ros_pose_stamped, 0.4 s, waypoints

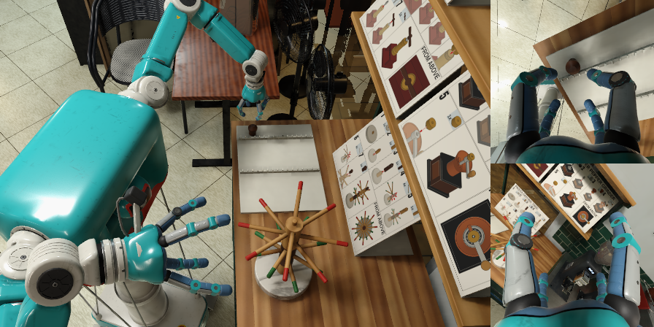R 421 -203 1489, 78 58 -24, 58 -81 -8, 126, tips 0 -73 123, 72 0 123, 0 72 123, -72 0 123. L 267 579 978, 0 0 -100, 73 69 0, 61, tips 0 37 123, 37 0 123, 0 -37 123, -38 0 123. Base. Camera 543 -460 2054, -17 59 -79, 95 31 2
right_pose: {position: {x: 0.4210, y: -0.2035, z: 1.4894}, orientation: {x: -0.756, y: -0.216, z: -0.579, w: 0.217}}
right_gripper: {position: 0.1261}
right_thumb: {thumb_x: 0.0000, thumb_y: -0.0726, thumb_z: 0.1232}
right_index: {index_x: 0.0724, index_y: 0.0000, index_z: 0.1233}
right_middle: {middle_x: 0.0000, middle_y: 0.0724, middle_z: 0.1233}
right_ring: {ring_x: -0.0724, ring_y: 0.0000, ring_z: 0.1233}
left_pose: {position: {x: 0.2666, y: 0.5791, z: 0.9776}, orientation: {x: 0.396, y: 0.918, z: 0.001, w: 0.002}}
left_gripper: {position: 0.0612}
left_thumb: {thumb_x: 0.0000, thumb_y: 0.0373, thumb_z: 0.1227}
left_index: {index_x: 0.0374, index_y: 0.0000, index_z: 0.1230}
left_middle: {middle_x: 0.0000, middle_y: -0.0373, middle_z: 0.1227}
left_ring: {ring_x: -0.0376, ring_y: 0.0000, ring_z: 0.1229}
base: {forward: 0.0000, left: 0.0000, turn_left: 0.000}

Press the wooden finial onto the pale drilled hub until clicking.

right_pose: {position: {x: 0.4213, y: -0.2033, z: 1.4894}, orientation: {x: -0.756, y: -0.216, z: -0.579, w: 0.217}}
left_pose: {position: {x: 0.2696, y: 0.5809, z: 0.9437}, orientation: {x: 0.396, y: 0.918, z: 0.001, w: 0.002}}
left_gripper: {position: 0.0518}
left_thumb: {thumb_x: 0.0000, thumb_y: 0.0333, thumb_z: 0.1227}
left_index: {index_x: 0.0324, index_y: 0.0000, index_z: 0.1230}
left_middle: {middle_x: 0.0000, middle_y: -0.0320, middle_z: 0.1227}
left_ring: {ring_x: -0.0320, ring_y: 0.0000, ring_z: 0.1229}
base: {forward: 0.0001, left: 0.0001, turn_left: 0.000}
